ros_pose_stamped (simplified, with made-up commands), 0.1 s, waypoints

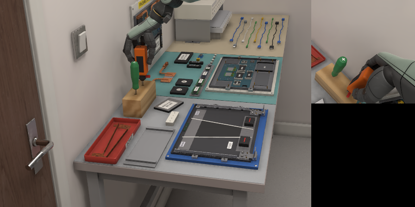R 731 -450 162, 0 1 -100, 97 -24 0, 40, tips 26 25 149, 30 85 150, 8 83 150, -13 51 67. Base. Camera 883 1237 753, -11 -90 -42, -99 14 -5
pose: {position: {x: 0.7312, y: -0.4498, z: 0.1622}, orientation: {x: -0.787, y: -0.617, z: -0.004, w: 0.004}}
gripper: {position: 0.0397}
thumb: {thumb_x: 0.0261, thumb_y: 0.0250, thumb_z: 0.1489}
index: {index_x: 0.0302, index_y: 0.0851, index_z: 0.1501}
middle: {middle_x: 0.0078, middle_y: 0.0827, middle_z: 0.1499}
ring: {ring_x: -0.0134, ring_y: 0.0514, ring_z: 0.0669}
base: {forward: 0.0000, left: 0.0000, turn_left: 0.000}

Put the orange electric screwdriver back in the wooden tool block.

pose: {position: {x: 0.7311, y: -0.4494, z: 0.1627}, orientation: {x: -0.787, y: -0.617, z: -0.004, w: 0.004}}
gripper: {position: 0.0456}
thumb: {thumb_x: 0.0246, thumb_y: 0.0210, thumb_z: 0.1489}
index: {index_x: 0.0302, index_y: 0.0906, index_z: 0.1501}
middle: {middle_x: 0.0078, middle_y: 0.0882, middle_z: 0.1499}
ring: {ring_x: -0.0133, ring_y: 0.0504, ring_z: 0.0695}
base: {forward: 0.0002, left: 0.0000, turn_left: 0.000}
